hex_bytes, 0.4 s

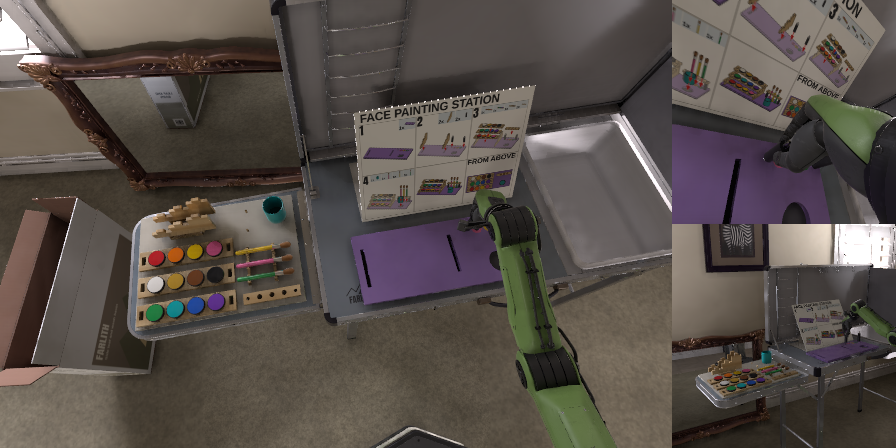R 320 822 377, 0 100 0, 20 0 98, 6, tips 15 33 124, 16 61 125, 6 45 63, -10 43 56. Base. Camera 1691, -2 91 41, 100 2 0

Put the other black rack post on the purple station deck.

808809860800800800FFF800800800800800800800800800800800800800800800
